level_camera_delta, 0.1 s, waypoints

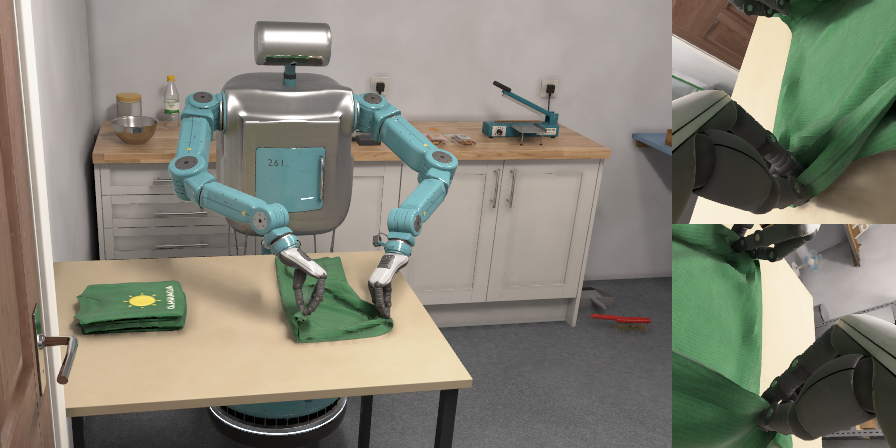R -28 796 1575, -5 93 -37, 95 -7 -30, 0, tips 15 35 126, 21 50 126, 4 49 127. L 154 832 1648, 14 98 -15, 55 5 83, 0, tips 15 -37 126, 21 -52 126, 4 -51 126. Base. Camera 856, 2 35 94, 100 -5 0

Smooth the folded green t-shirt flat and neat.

R520505505491499500500t502517495i499491497m500495497 L499500499500500500500t501483494i499510496m500505498 B500500500
